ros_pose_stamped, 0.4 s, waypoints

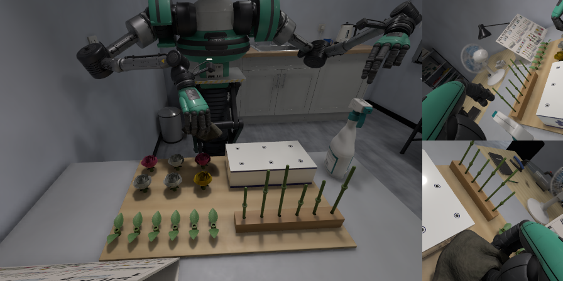R 417 -87 958, 0 1 -100, 93 38 1, 0, tips 20 39 124, 27 56 126, 6 52 126, -13 47 122, -28 49 109. L 423 417 1103, 23 -25 -94, -62 70 -34, 92, tips 15 7 124, 23 -100 125, 7 -100 125, -10 -41 66, -21 -39 60. Base. Camera 961 -97 1272, -84 6 -54, 9 100 -3
right_pose: {position: {x: 0.4172, y: -0.0866, z: 0.9583}, orientation: {x: -0.559, y: -0.829, z: -0.004, w: 0.001}}
right_gripper: {position: 0.0002}
right_thumb: {thumb_x: 0.0205, thumb_y: 0.0387, thumb_z: 0.1236}
right_index: {index_x: 0.0274, index_y: 0.0561, index_z: 0.1261}
right_middle: {middle_x: 0.0062, middle_y: 0.0517, middle_z: 0.1256}
right_ring: {ring_x: -0.0127, ring_y: 0.0469, ring_z: 0.1218}
right_little: {little_x: -0.0276, little_y: 0.0487, little_z: 0.1092}
left_pose: {position: {x: 0.4226, y: 0.4167, z: 1.1030}, orientation: {x: -0.350, y: 0.921, z: -0.159, w: 0.066}}
left_gripper: {position: 0.0915}
left_thumb: {thumb_x: 0.0145, thumb_y: 0.0068, thumb_z: 0.1242}
left_index: {index_x: 0.0234, index_y: -0.0999, index_z: 0.1254}
left_middle: {middle_x: 0.0065, middle_y: -0.0996, middle_z: 0.1255}
left_ring: {ring_x: -0.0097, ring_y: -0.0405, ring_z: 0.0657}
left_little: {little_x: -0.0213, little_y: -0.0390, little_z: 0.0596}
base: {forward: 0.0000, left: 0.0000, turn_left: 0.000}

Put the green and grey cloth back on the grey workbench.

right_pose: {position: {x: 0.4356, y: -0.2432, z: 0.9571}, orientation: {x: -0.605, y: -0.797, z: -0.004, w: 0.000}}
right_gripper: {position: 0.0000}
right_thumb: {thumb_x: 0.0193, thumb_y: 0.0708, thumb_z: 0.1069}
right_index: {index_x: 0.0192, index_y: 0.0358, index_z: 0.1171}
right_middle: {middle_x: 0.0052, middle_y: 0.0417, middle_z: 0.1201}
right_ring: {ring_x: -0.0127, ring_y: 0.0474, ring_z: 0.1217}
right_little: {little_x: -0.0275, little_y: 0.0487, little_z: 0.1092}
left_pose: {position: {x: 0.4224, y: 0.4166, z: 1.1031}, orientation: {x: -0.350, y: 0.921, z: -0.160, w: 0.067}}
left_gripper: {position: 0.0920}
left_thumb: {thumb_x: 0.0146, thumb_y: 0.0067, thumb_z: 0.1242}
left_index: {index_x: 0.0235, index_y: -0.0998, index_z: 0.1259}
left_middle: {middle_x: 0.0065, middle_y: -0.0997, middle_z: 0.1255}
left_little: {little_x: -0.0211, little_y: -0.0390, little_z: 0.0597}
